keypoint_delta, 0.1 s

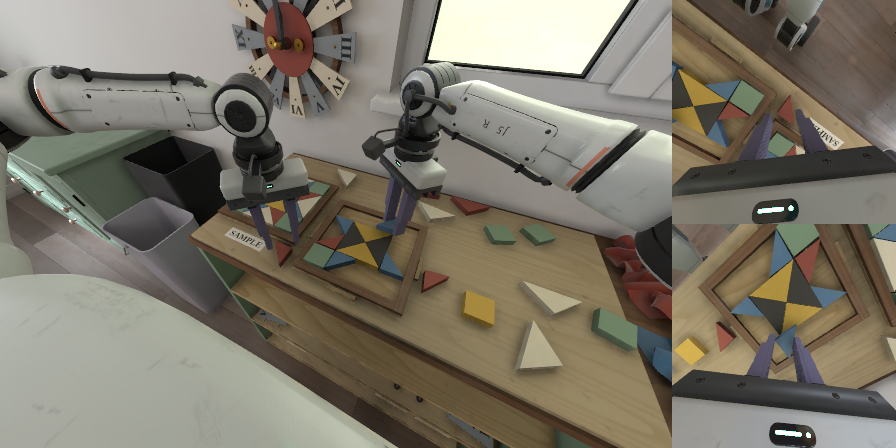R 129 355 343, 0 100 -2, -32 1 95, 33. L -113 359 301, 0 100 1, -95 0 -32, 44. Base. Head 27 46. Camera 425, 0 72 69, 100 0 0

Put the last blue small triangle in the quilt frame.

R497503509499500509503498499 L500500500501500499501500499 B500500500 E501500
